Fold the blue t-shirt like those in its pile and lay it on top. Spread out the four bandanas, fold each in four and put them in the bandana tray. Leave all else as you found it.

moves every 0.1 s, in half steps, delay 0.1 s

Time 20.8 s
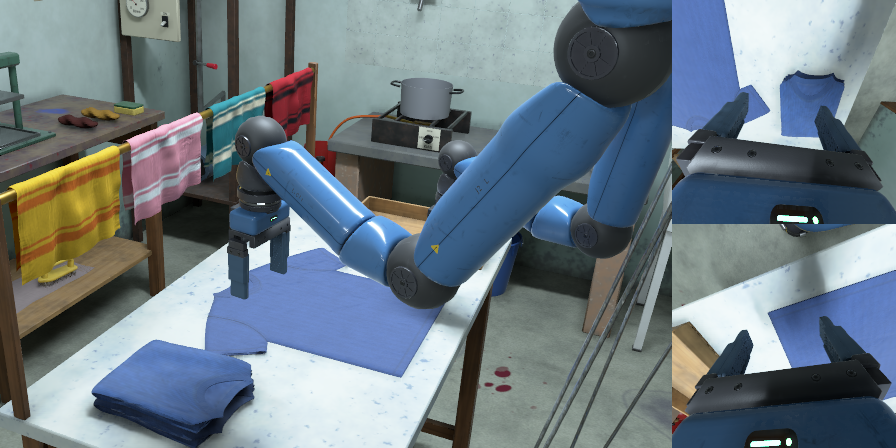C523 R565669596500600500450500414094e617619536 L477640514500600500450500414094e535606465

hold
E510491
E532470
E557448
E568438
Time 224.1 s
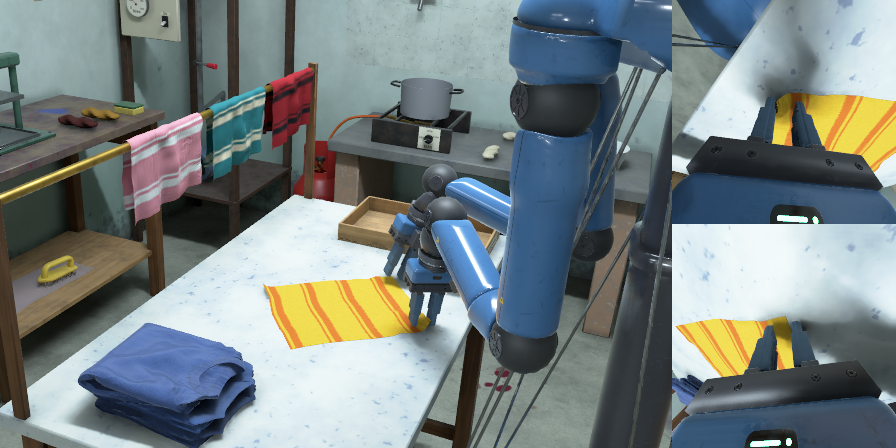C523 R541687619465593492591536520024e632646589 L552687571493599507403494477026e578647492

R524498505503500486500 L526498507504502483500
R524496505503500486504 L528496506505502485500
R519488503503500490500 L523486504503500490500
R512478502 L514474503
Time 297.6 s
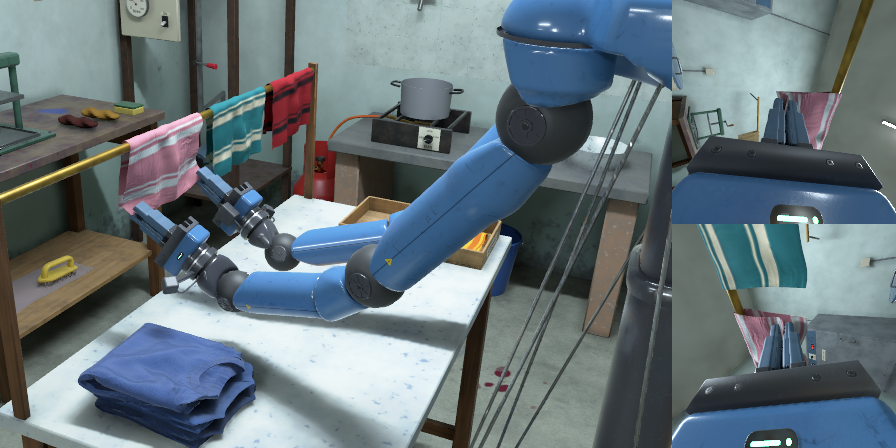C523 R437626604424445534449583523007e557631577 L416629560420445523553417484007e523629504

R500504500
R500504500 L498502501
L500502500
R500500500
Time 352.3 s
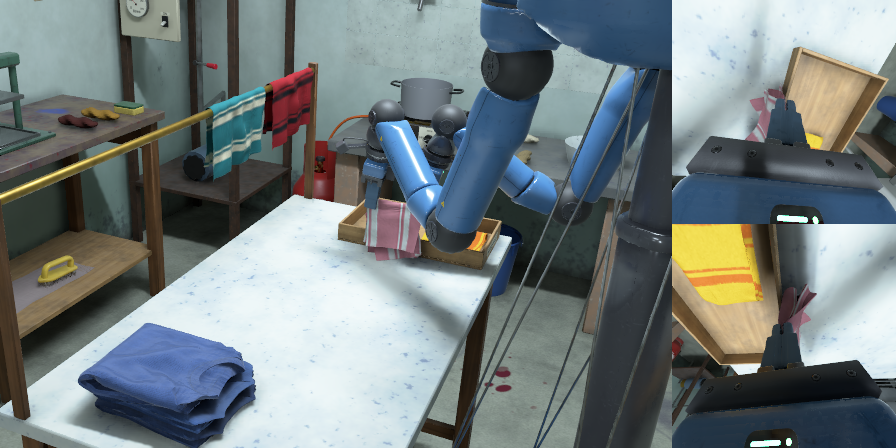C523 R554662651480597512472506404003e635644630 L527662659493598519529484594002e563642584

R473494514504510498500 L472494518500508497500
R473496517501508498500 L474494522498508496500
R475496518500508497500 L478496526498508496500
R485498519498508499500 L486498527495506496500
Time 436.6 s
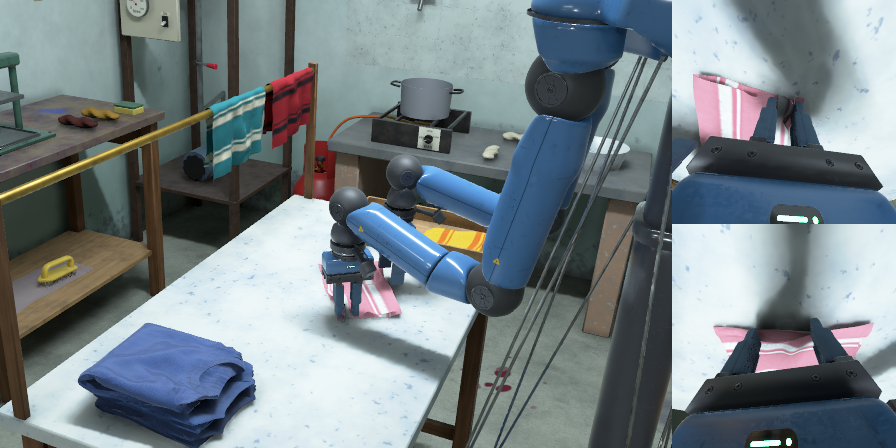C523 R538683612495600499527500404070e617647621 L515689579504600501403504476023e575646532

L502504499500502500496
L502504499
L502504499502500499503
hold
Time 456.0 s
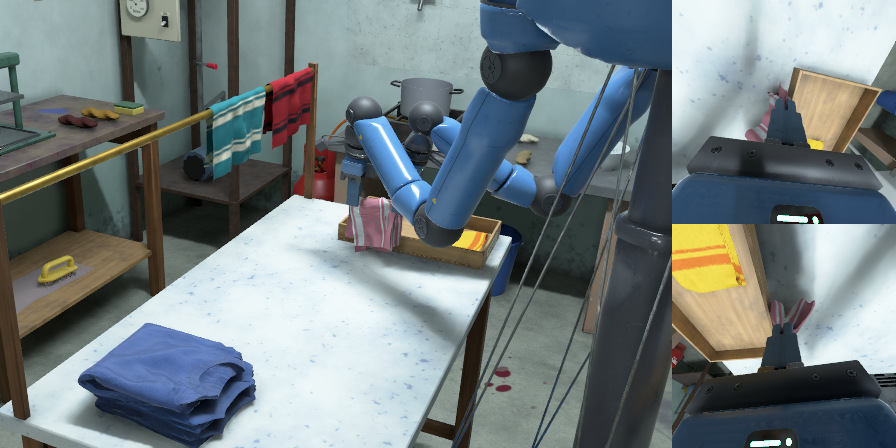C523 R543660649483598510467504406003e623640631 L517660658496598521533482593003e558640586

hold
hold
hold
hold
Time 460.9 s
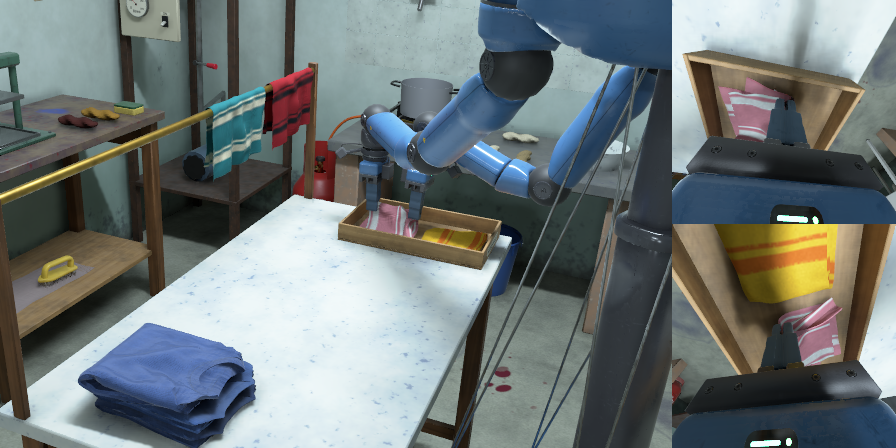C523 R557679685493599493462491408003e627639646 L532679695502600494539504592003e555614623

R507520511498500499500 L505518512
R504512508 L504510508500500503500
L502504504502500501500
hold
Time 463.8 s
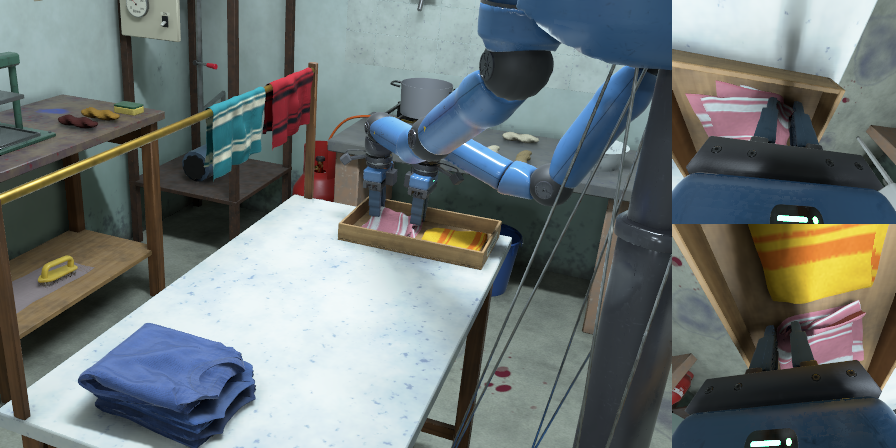C523 R561684693495600501462499408022e628639647 L535684703503600504538495592022e556609626

R507488514508500496500 L507486514507500498500
R503478505507500498500 L503478505504500498500
R501474498506500500500 L500476500504500498500
R500474494507500501500 L495474496505498497500
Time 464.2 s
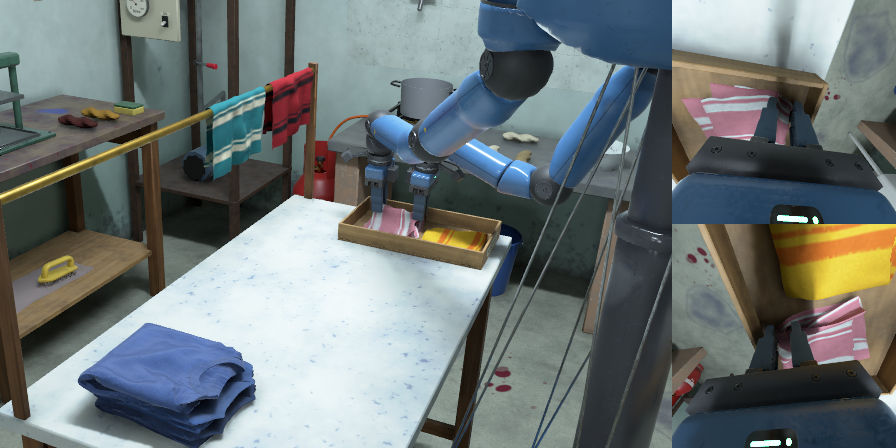C523 R562682696497600507462505408022e628639647 L536682706505600508538490592022e556610626

R497470487507500501500 L492470488507498498500
R497466479507498501500 L488466480507496498500
R496470471506496502500 L486470470504496498500
R494478464503494503500 L484476460501496498500
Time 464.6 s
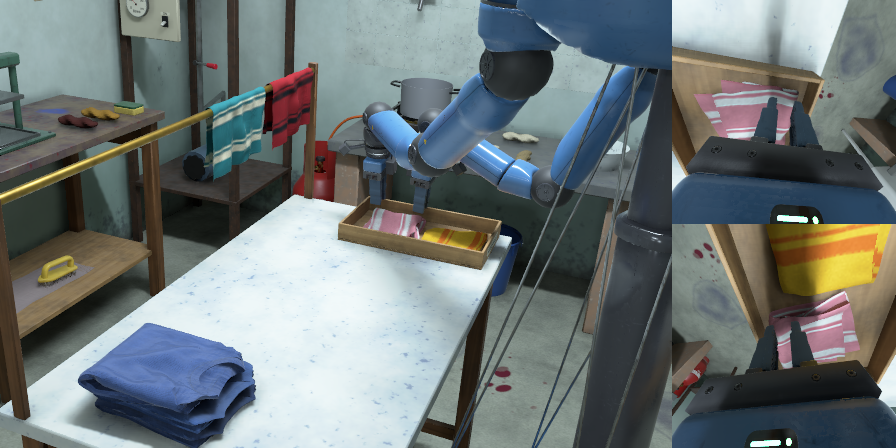C523 R561674692496599513463510408022e629640644 L534674703507599514535484592022e555619618

R492484460500494503500 L483484455500494500500
R492488460499496502500 L482492456500494500500
R494494464500496500500 L486496464498496499500
R495498475500496500500 L491498474
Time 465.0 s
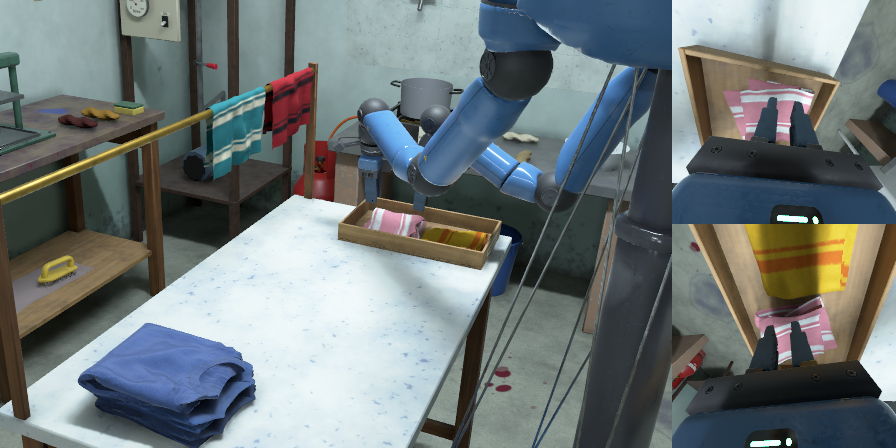C523 R560671685494599513466510407022e630641641 L531671695506599515532484593022e555624612

R497500487 L493500486
L498500496
hold
hold
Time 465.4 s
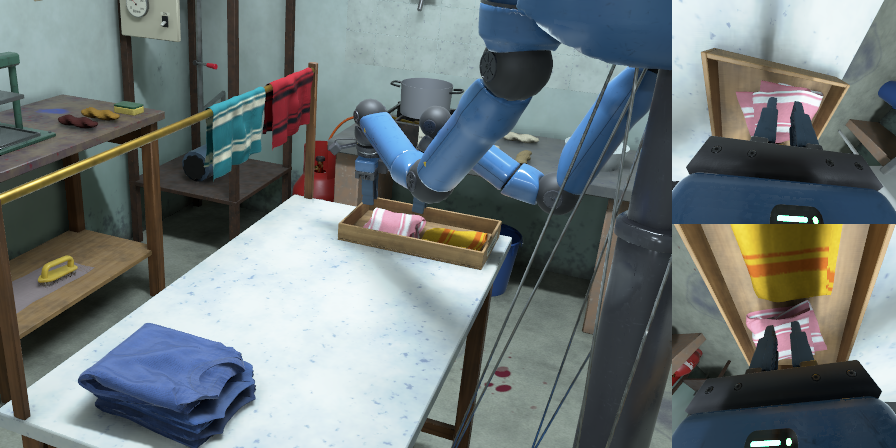C523 R559671681494599513468511406022e630641640 L529671691507599514531484594022e555626610

L500500500500498500500
hold
B500501503
B499502514
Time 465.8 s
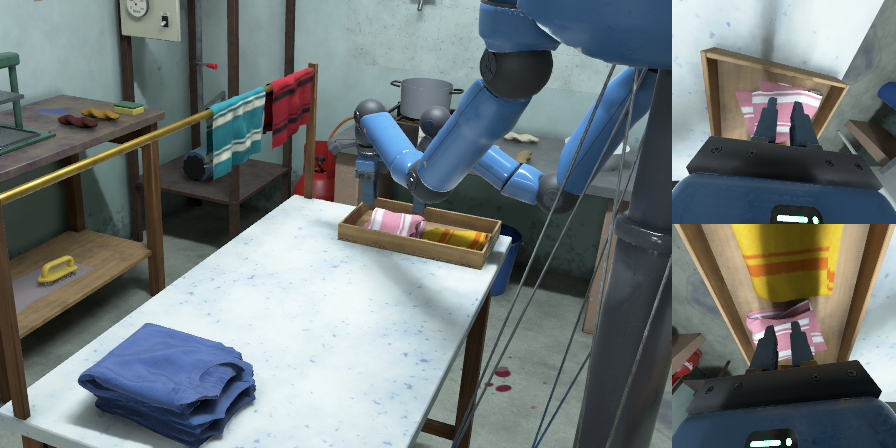C523 R559671681494599513468510406022e630641640 L529671691507599514531484594022e555626610

B498505529
B498507542
B498509553
B497511563
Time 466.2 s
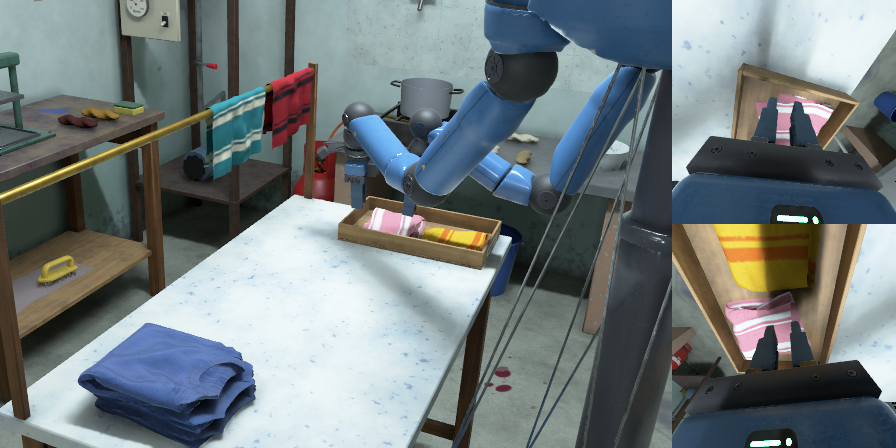C523 R550671674492599512475510404022e624641638 L519671681505599515523484596022e551626602

B496512568
B496512569
B496511567
B496510562
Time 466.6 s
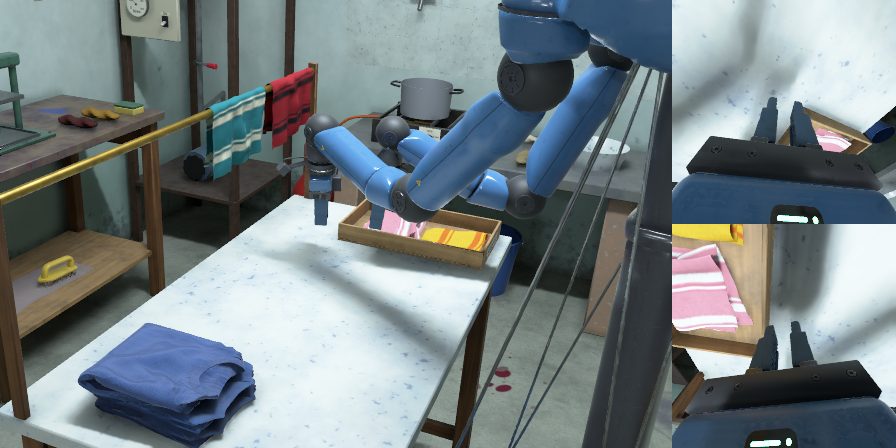C523 R528671650490599511496510401022e608641630 L497671651503599516503484599022e545626580

B497509554
B498508543
B498505529
B499502514
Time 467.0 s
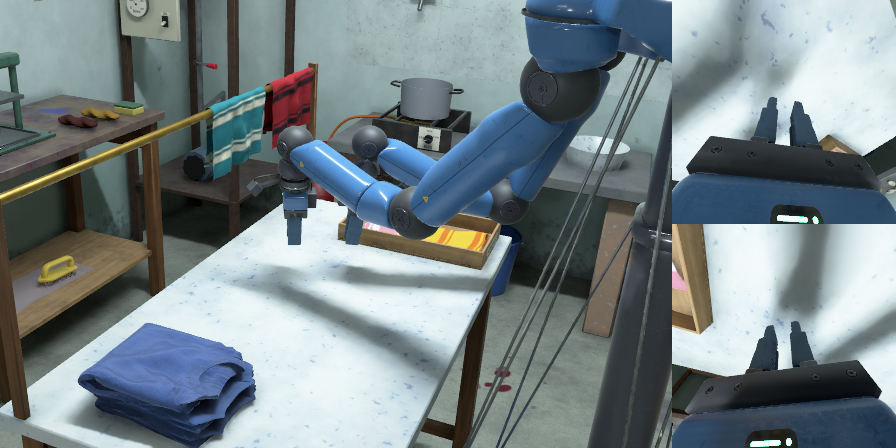C523 R515671628489599509512511401022e597641622 L484671623500599516486484598022e543626562

hold
hold
hold
hold
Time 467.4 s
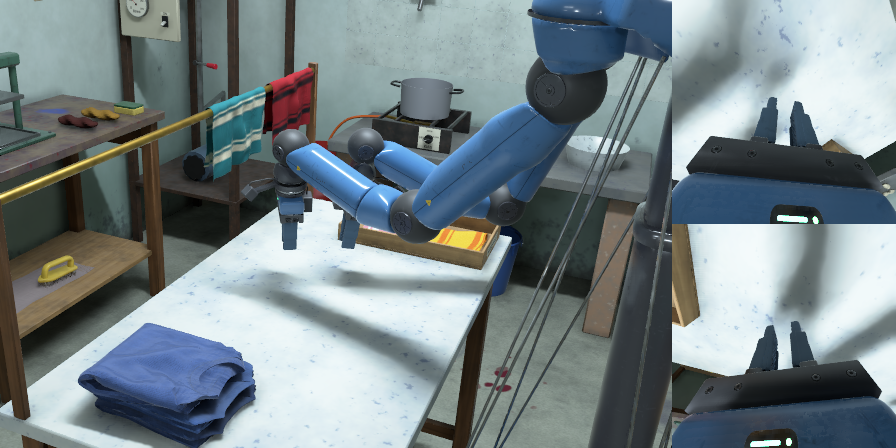C523 R514671625488599509515510402022e596641620 L483671620499599516484484597022e543626559

hold
hold
hold
hold
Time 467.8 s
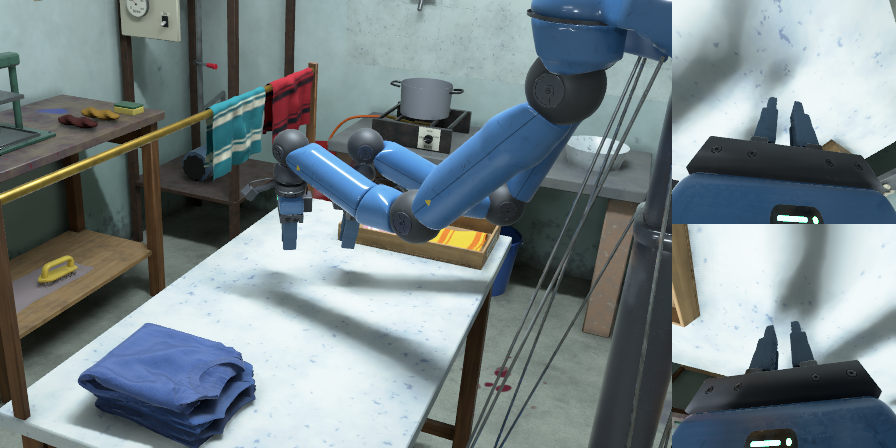C523 R514671624488599509515510402022e596641620 L482671619499599516484484597022e543626559

R499498503500498504500 L499498498505498507500
R500496504500494511503 L498496496512498513503
R499494507501490519500 L497494493518496517500
R500492511501488523500 L498490490522494521500
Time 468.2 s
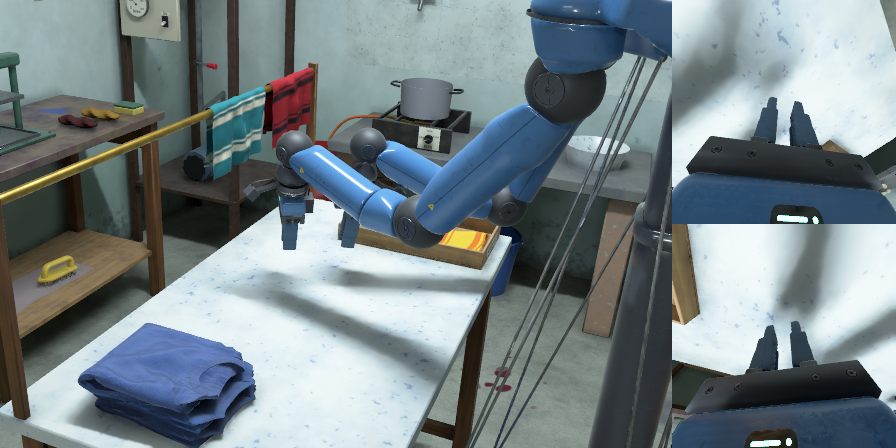C523 R513671625484598508516511402022e597642621 L482671619495598520484479596022e545629557

R499490513502486525500 L498490490524492522500
R495490515503486527505 L496490491524492522505
R493490516505484528500 L494488490524492522500
R493488516506484526500 L494488490524492521507
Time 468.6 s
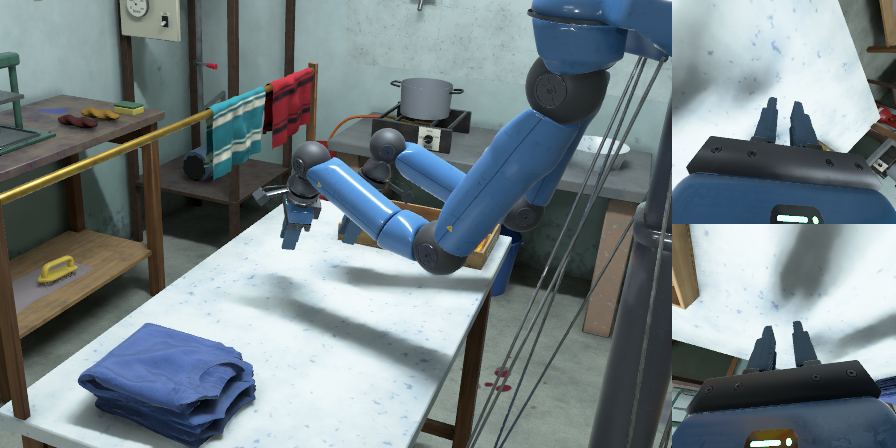C523 R513669628465593507524516404027e607645621 L482669617477590536484460590022e555637548

R495488515506486526500 L494488490520492518500
R495488515506488526503 L494488490519492516500
R493488516507488523500 L494488490519492516500
R493490516509488522500 L494488490519492516500
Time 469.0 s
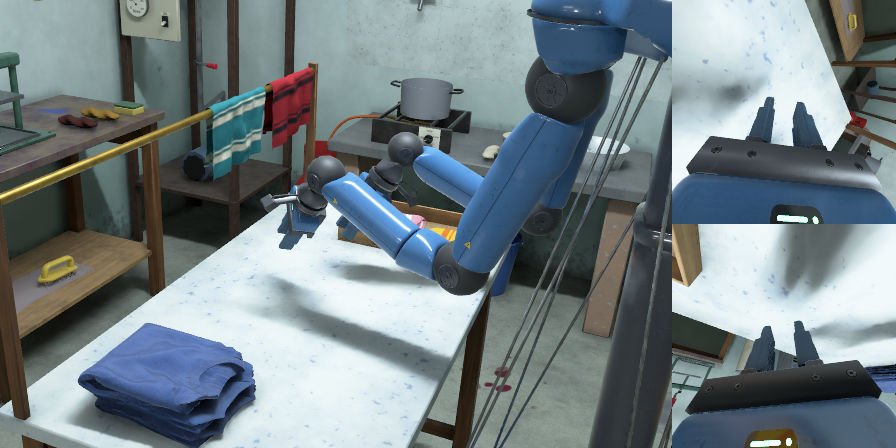C523 R512666631446584506530526408030e617647622 L480666615463579548485443581029e563642540

R493488514511488521500 L492488492519492516500
R493488514511488521503 L492488492519492514504
R491488515511490521500 L492488492516492513500
R491488515511492521500 L493488494516492513505
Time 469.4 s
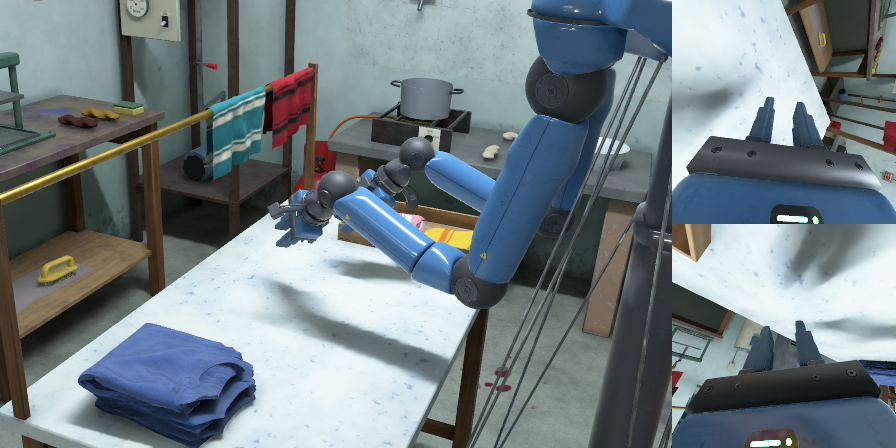C523 R510664635433574506534538414033e624647621 L478663613451566556488431571029e570645534

R491488515513492521500 L493490494518492512500
R490486513513492521503 L493488494518494512500
R490488513514492518500 L493488494516494513500
R490488513514492518500 L493486494516494513503
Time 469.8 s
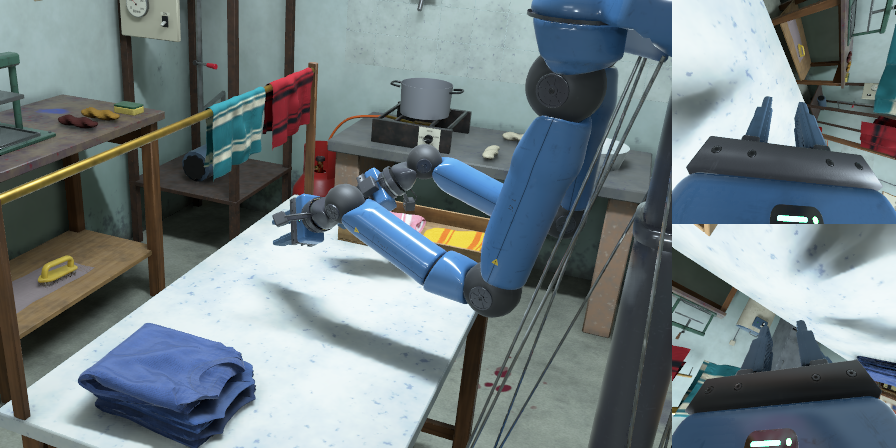C523 R508661638421561508532551420036e630647621 L477661612442554561491421560034e575646530

R490486513515494520500 L494488496516494513500
R490486513515494520503 L494486496516492513500
R487486512514494518500 L495488498515494511500
R487486512516496517500 L494488500515494511504
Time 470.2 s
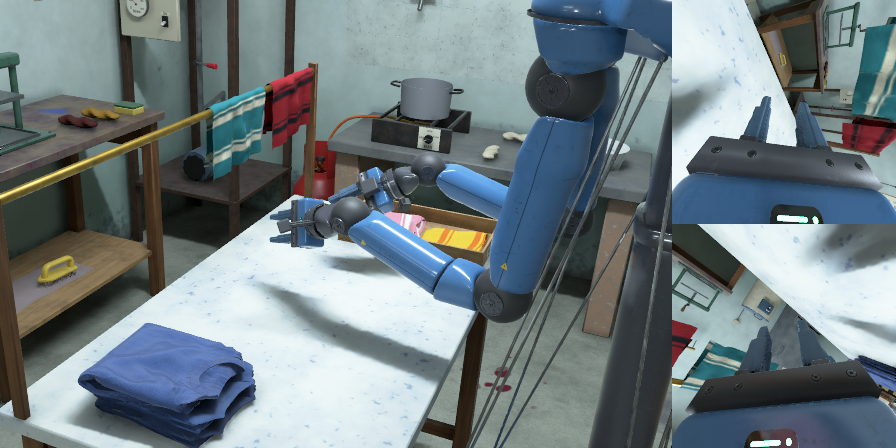C523 R505658641413548510528564429039e633647620 L475658610434540564496413550037e579647527

R487488512517496519500 L494488500515494511500
R487488510517496519500 L496488500515496511500
R489486509516498517500 L496486500517496510500
R487484510516500517500 L494486500515494511500
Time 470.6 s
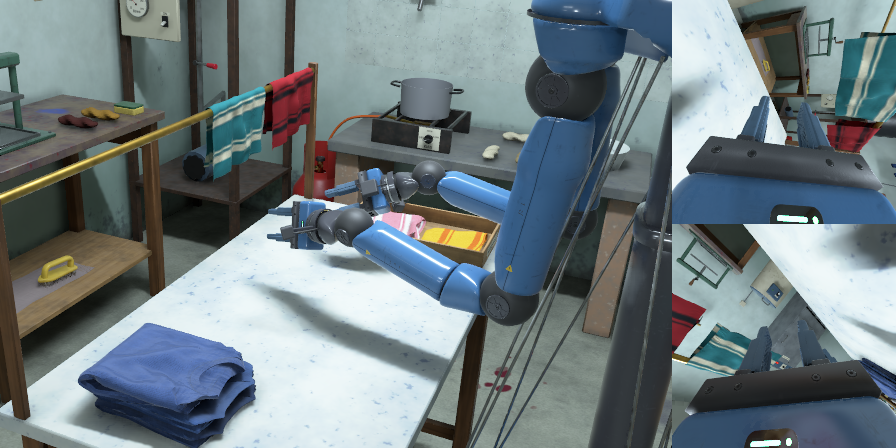C523 R502655644406532512519577439039e635647620 L474655610428525565502407538041e581647526

R487486510516500517500 L494488502515494511500
R485484511518498517500 L493488503515494511500
R485484511518500517500 L493488503515496511500
R485484511516502517500 L493486503515496511500
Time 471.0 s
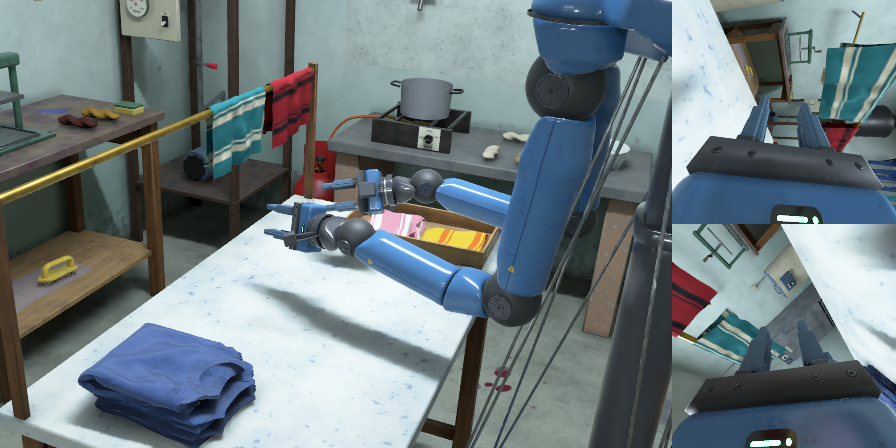C523 R499652645403520514510585449039e634647620 L472652611424513564508404528041e581647526

R484486509516502517500 L491486504515494509500
R482486509518502517500 L491484504515494509500
R482484509518504517500 L491486504515496511500
R483482511518504517500 L491488504515496511500
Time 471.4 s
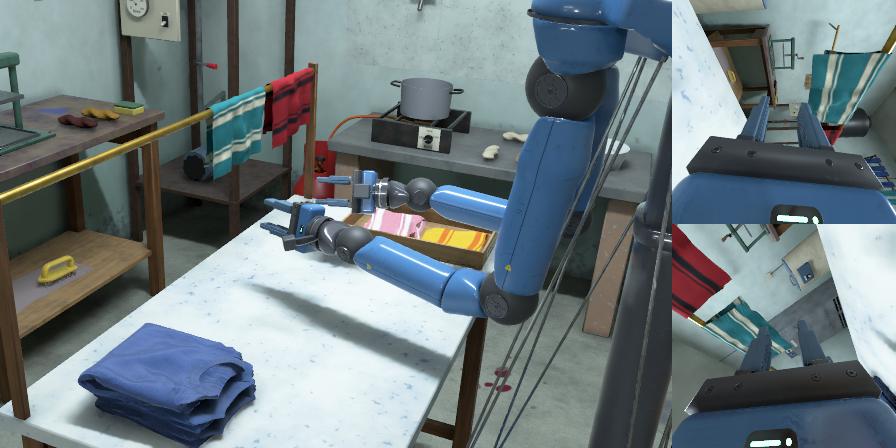C523 R495649648402505517498592460039e631647620 L470649612421499562515403517041e580647527

R482484509518504517500 L488486503515494511500
R480484510518506517500 L488486503515494509500
R481484512517508515500 L489486505515494509500
R481482512517508515500 L487486505515494511500
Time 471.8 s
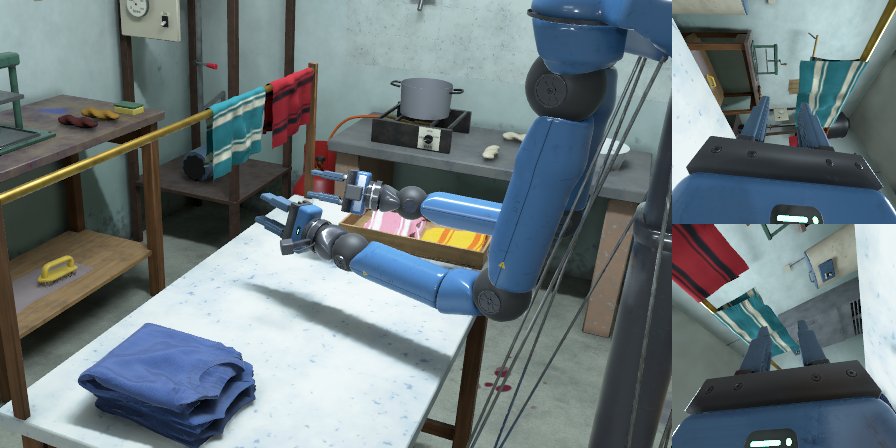C523 R491645650403490521484595474039e627647621 L468646612420486558522403506041e577647529

R480482510517510515500 L487486505515494511500
R480484510517510515500 L487488505515496509500
R481484512517510515500 L487486505515496509500
R479482511517510515500 L487486505513494510500
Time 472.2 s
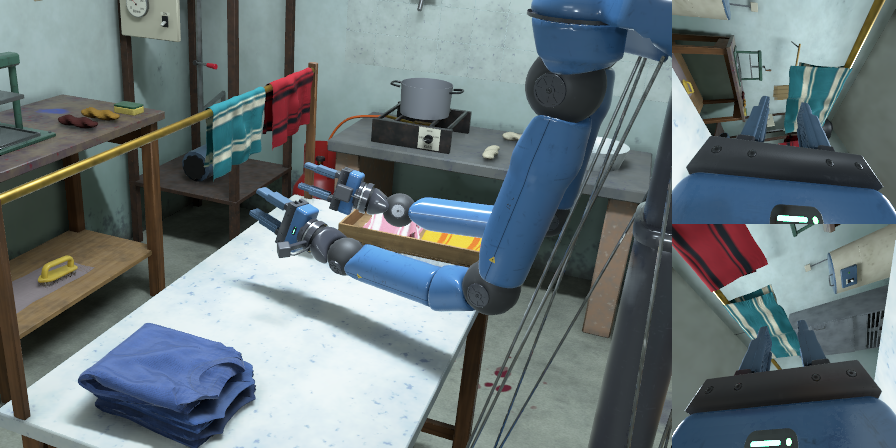C523 R487641653406476526472595488039e620647622 L465643614419473552529405496041e573646533

R479482511516512513500 L485486506513494510500
R479482511516514513500 L485486506515494509500
R478482509516514513500 L485486506515494509500
R478482509513514512500 L485486506513494510500
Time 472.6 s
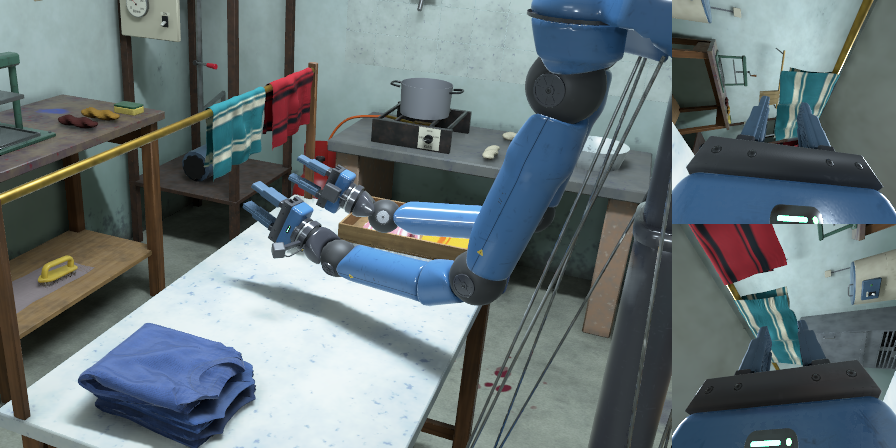C523 R481637655413461531461592505039e609645624 L461640615420460544538409486041e566643539

R480484508513514510500 L485488506510494509500
R482486508512512508500 L489488505509494507500
R487488505509510505500 L493490503507496506500
R493492503504506505500 L494494502504498505500
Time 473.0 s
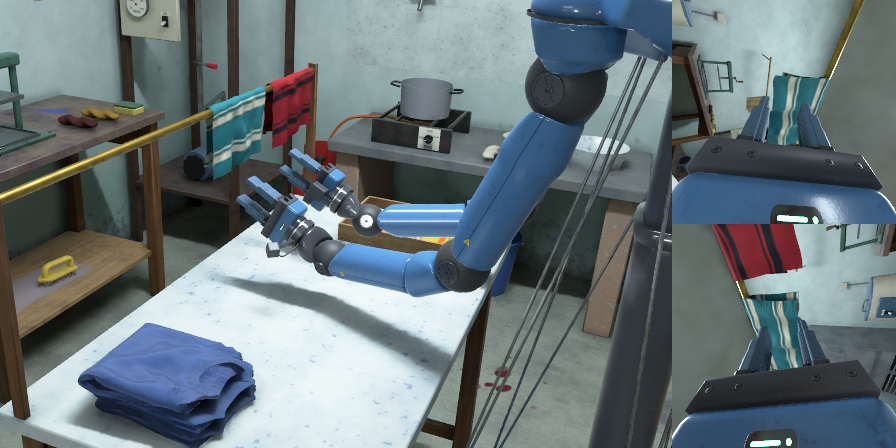C523 R477634657419452534456588517039e602643625 L459638616421452537544412481041e562641544

R496496502 L498496501503498501500
L500498500
R500498500
hold
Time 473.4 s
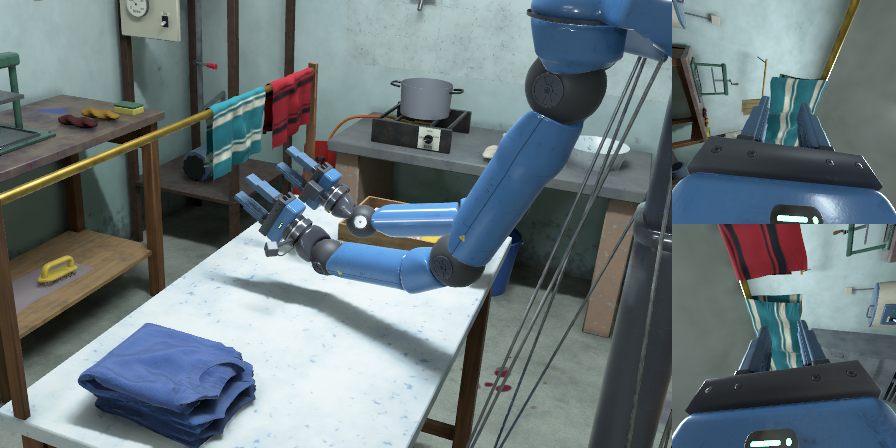C523 R476633658421450535454587520039e599643625 L458637616421450535546413480041e561640545

hold
hold
R497498503501496502500 L496496500
R492496508501492502500 L490494502
R486494514501486502500 L484494504501498502500
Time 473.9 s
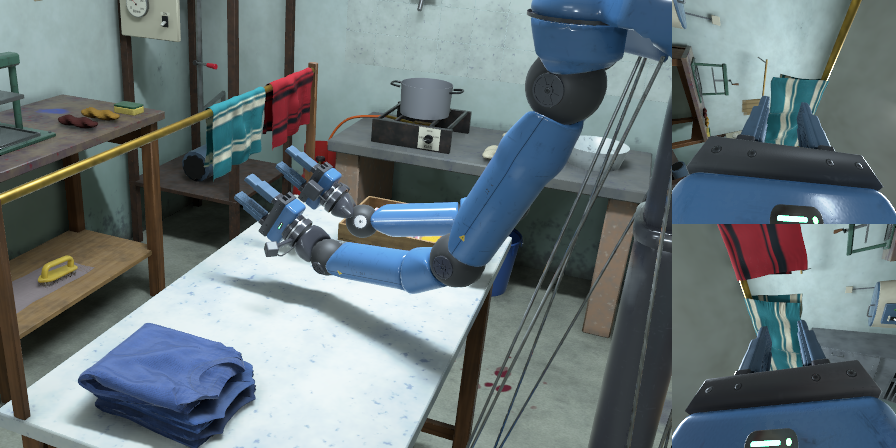C523 R476633658421449534453586519039e598642626 L457636616421450535546413480041e560640546

R481494517501482502500 L480492504501496502500
R479496517501480502500 L476492505501496502500
R476494516501482502500 L473490507
R476494514501488502500 L472490510500498500500
